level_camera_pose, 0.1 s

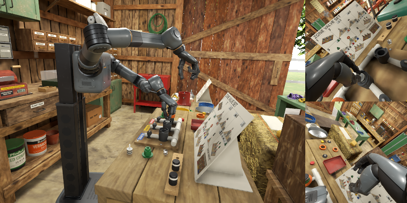R 187 95 927, 1 100 0, 98 -1 18, 39, tips 17 18 123, 26 75 124, 6 74 124, -13 40 67. L 104 334 956, 2 100 -4, -83 4 56, 0, tips 17 -37 124, 24 -53 125, 6 -44 67, -13 -41 60. Base. Camera 431, 1 25 97, 100 -4 0
R547524482501600500598499518039t500500500i500500500m500500500r500500500 L526583489502600496417504556000t500500500i500500500m500500500r500500500 B500500500

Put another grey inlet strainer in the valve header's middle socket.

R547524482501600500598499518040r500499499 L526585489502600496417504556000t502494498i499507498
